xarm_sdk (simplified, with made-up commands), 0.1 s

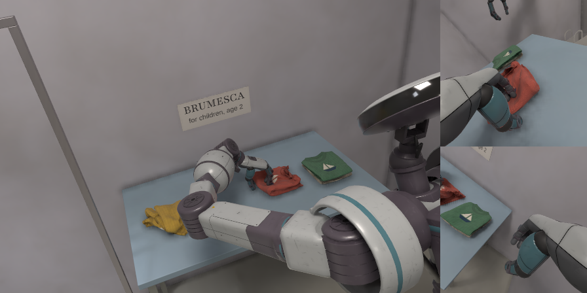R 590 -513 208, 1 -1 -100, 100 0 1, 46, tips 21 25 153, 30 91 155, 6 91 154. L 813 30 23, -1 -7 -100, 9 99 -7, 49, tips 21 -23 153, 30 -93 155, 6 -93 154. Base. Camera -309 608 1030, 80 -29 -53, -42 -90 -13
right.set_servo_cartesian([589.6, -512.6, 208.0, 179.6, 0.5, 89.9])
right.set_gripper_position(330)
right.move_thumb(21.4, 24.7, 153.3)
right.move_index(29.9, 91.3, 154.5)
right.move_middle(5.8, 91.4, 154.5)
left.set_servo_cartesian([813.1, 30.0, 23.4, -176.2, -0.5, 174.7])
left.set_gripper_position(354)
left.move_thumb(20.9, -22.9, 153.2)
left.move_index(29.9, -92.9, 154.8)
left.move_middle(5.5, -92.7, 154.5)
base.move(0.0, 0.0, 0.0)

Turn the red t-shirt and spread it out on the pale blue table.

right.set_servo_cartesian([589.8, -512.6, 208.0, 179.6, 0.5, 89.9])
right.set_gripper_position(333)
right.move_thumb(21.3, 24.8, 153.3)
right.move_middle(5.8, 91.3, 154.4)
left.set_servo_cartesian([813.0, 28.3, 21.4, -176.4, -0.5, 174.6])
left.set_gripper_position(299)
left.move_thumb(20.9, -27.9, 153.2)
left.move_index(29.9, -87.9, 154.8)
left.move_middle(5.5, -88.2, 154.5)
base.move(0.0, 0.1, 0.0)
